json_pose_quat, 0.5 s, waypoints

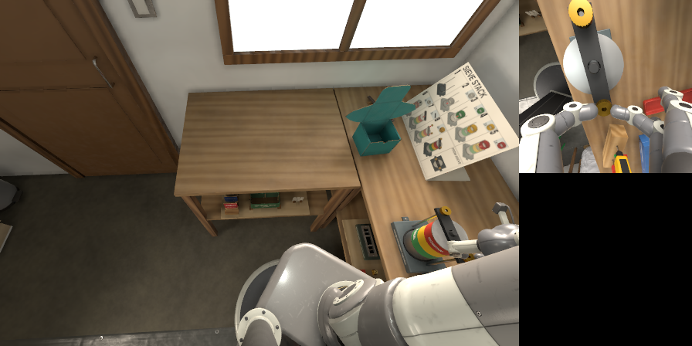R 380 -262 210, 3 -8 -100, 32 -94 8, 19, tips 0 -24 158, 30 97 176, 0 18 161, -30 95 176. Base. Camera -3 190 875, 41 24 -88, 51 -86 0
{"arm": {"position": [0.380, -0.262, 0.210], "rotation": [0.041, 0.986, 0.164, 0.009], "gripper": 0.019, "thumb": [0.000, -0.024, 0.158], "index": [0.030, 0.097, 0.176], "middle": [0.000, 0.018, 0.161], "ring": [-0.030, 0.095, 0.176]}, "base": [0.000, 0.000, 0.000]}

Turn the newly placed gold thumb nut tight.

{"arm": {"position": [0.376, -0.261, 0.210], "rotation": [0.042, 0.947, -0.317, -0.014], "gripper": 0.004, "thumb": [0.000, -0.014, 0.153], "middle": [0.000, 0.001, 0.151]}, "base": [0.001, 0.000, 0.000]}
